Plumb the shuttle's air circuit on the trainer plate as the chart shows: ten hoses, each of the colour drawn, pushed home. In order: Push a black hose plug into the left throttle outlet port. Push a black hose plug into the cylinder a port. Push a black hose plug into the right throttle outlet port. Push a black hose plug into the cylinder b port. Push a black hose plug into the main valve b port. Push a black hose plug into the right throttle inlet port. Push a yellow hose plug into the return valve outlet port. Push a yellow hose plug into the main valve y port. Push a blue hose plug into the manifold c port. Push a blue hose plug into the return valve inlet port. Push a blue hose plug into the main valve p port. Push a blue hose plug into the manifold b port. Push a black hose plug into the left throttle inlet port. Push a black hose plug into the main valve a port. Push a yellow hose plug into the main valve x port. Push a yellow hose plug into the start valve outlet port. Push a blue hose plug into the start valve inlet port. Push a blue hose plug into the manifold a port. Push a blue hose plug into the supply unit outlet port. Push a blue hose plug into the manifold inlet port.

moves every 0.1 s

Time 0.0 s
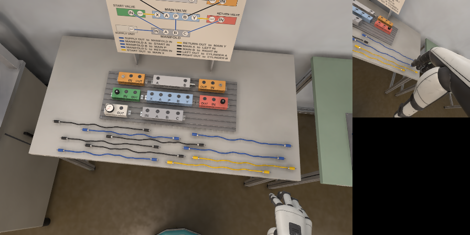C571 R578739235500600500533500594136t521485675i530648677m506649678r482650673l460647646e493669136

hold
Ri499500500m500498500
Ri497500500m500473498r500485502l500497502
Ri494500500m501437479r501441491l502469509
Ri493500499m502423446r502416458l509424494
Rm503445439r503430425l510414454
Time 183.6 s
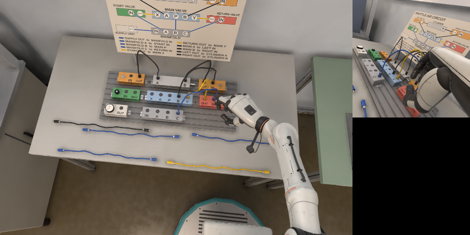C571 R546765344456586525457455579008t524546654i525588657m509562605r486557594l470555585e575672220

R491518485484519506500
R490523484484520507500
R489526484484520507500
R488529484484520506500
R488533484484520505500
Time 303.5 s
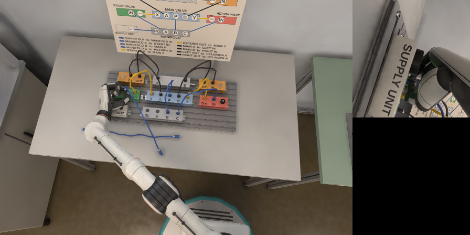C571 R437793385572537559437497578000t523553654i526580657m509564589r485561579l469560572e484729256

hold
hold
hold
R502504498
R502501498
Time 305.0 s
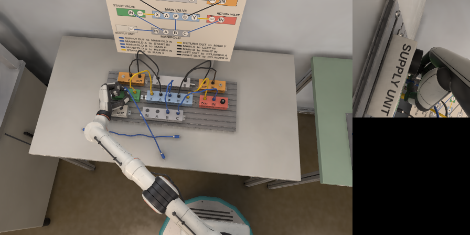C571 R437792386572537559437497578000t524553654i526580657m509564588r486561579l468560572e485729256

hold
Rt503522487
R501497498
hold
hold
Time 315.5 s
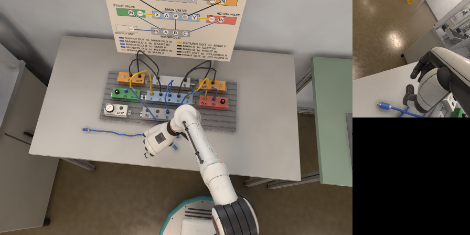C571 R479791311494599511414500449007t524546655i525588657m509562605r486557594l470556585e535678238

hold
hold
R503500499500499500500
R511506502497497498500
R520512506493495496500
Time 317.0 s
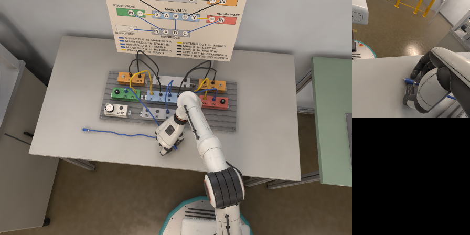C571 R495808316507599492424500435007t524546655i525588657m509562605r486557594l470556585e532693259

hold
Rt500503500i500497500
Rt501505500i501495500
Ri501494500
Rt500504500i501494500
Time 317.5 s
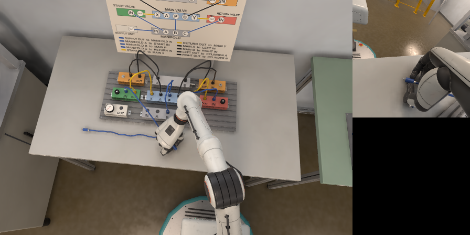C571 R494808316507599492424500435001t525550655i526583657m509562605r486557594l470556585e532693259

Rt500498500i500498500
Rt500506496i501492495m500500498r500501498l500500498
Rt502515491i503485490m500500495r500500496l500500496
Rt503522488i504479487r500500496l501500496
Rt503522490i504479488m500500495r500500496l501501496
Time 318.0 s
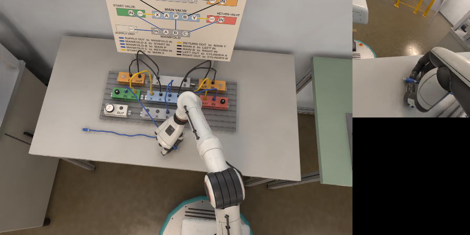C571 R494808316507599492424500435000t524552652i527580655m509562600r486557590l470556581e532693259

Rm500500496r500500496l501501496
Rm500500496r500501496
Rt503520490m500500496r500501496l500501497
Rm500500496r500501496l500501497
R501498499m500500496r500501496l500501497
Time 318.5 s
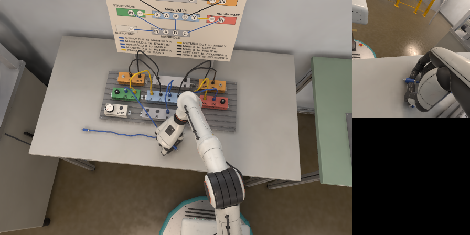C571 R494808316507599492424500435000t524553653i527580656m509562593r486558584l470558575e532693259

R501492499m500501496r499501496l500501497
R501484500500501500500
R499478502502504500500m500502498r499502498l500501498
R498478505505508500500
R496483509509512500500
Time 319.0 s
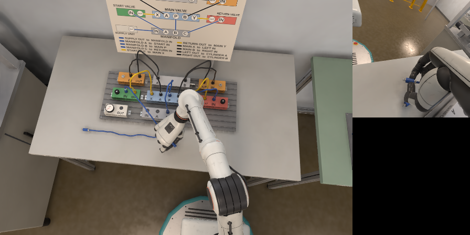C571 R494799318507600497418504443000t524553653i527580656m509564590r486560580l469559572e533689255

R495489512512516500500m500500499r500502499
R493493513515518500500
R491493515518519499500
R491492516520518499500
R491491517521517500500
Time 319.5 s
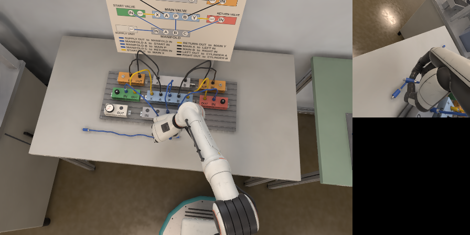C571 R489796329512596524404518477000t524553653i527580656m509564589r486561579l469559572e535679240

R491492517521516500500
R490493518522515499500
R489493518522514499500
R490493518522512499500
R490493519522511500500
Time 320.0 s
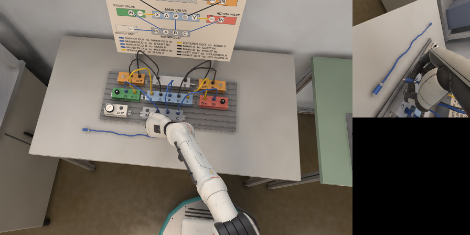C571 R485792340523583550403522508000t524553653i527580656m509564589r486561579l469559572e535674228

R489493519522511500500
R489493519522511500500
R488493519521510500500
R488493518521509500500
R488493518521509500500
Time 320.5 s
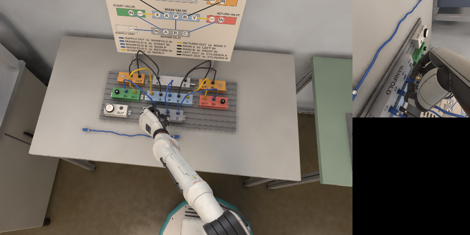C571 R480788352535560572407513535000t524553653i527580656m509564589r486561579l469559572e529675229

R490494517519508501500
R492496514516507501500
R494497510512505501500
R496498506509503500500
R498499503505501500500
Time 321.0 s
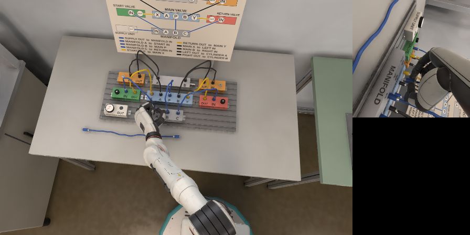C571 R476785360544542580412501548000t524553653i527580656m509564589r486561579l469559572e521680235

hold
R501499499501500500500
R501499499
hold
hold
R502502500500500502500
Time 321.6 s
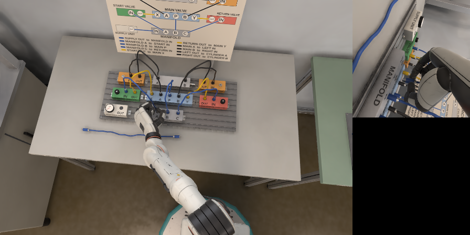C571 R476785360544540580412500548000t524553653i527580656m509564589r486561579l469559572e520680236

R503504501500500505500
R504505501499500505500
R504505501499500504500
R502505500
R501505500
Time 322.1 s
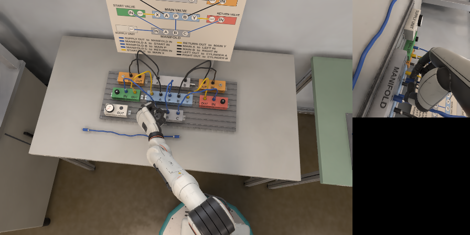C571 R477788361541544580412495548000t524553653i527580656m509564589r486561579l469559572e520681237

R501504499
R501504499
R501504499
R502503499
R503504498
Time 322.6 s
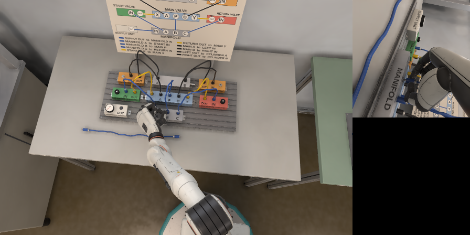C571 R477790361541544580412494548000t523553653i527580656m509564589r486561579l469559572e519682239

R504505497
R505506497
R505508497500500500500
R506510497
R506512497
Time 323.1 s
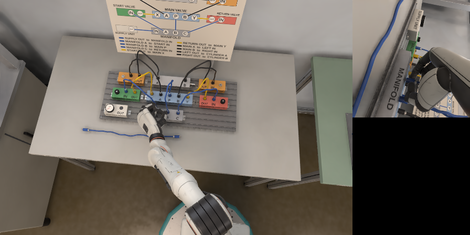C571 R477791361541543580413493548000t523553652i527581656m509564589r486561579l469559572e519683239

R506513497
R505514497
hold
hold
hold
R504506498
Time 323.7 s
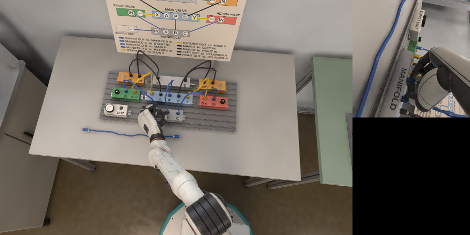C571 R478793361541544580413492548000t523554652i526581656m509564589r486561579l469559572e519683240

R503503498500500499500
R502500499
R501498499
R501498499501500500500
R501498499
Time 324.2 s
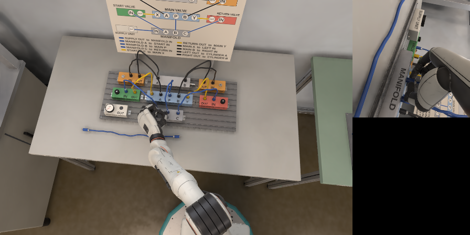C571 R478792361541544580413492548000t524553653i527581656m509564589r486561579l469559572e519683240

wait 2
Rt503518492i503480489m500500501r500500501l500500501
Rt502508496i501490494m500498507r500497504l501500504
Rt501497501i499502499m500499508r500498507l501497510
Rt500493502i498506500m500498512r500498508l501498506
Rt500493502i499507501m500500505r500499505l500499503
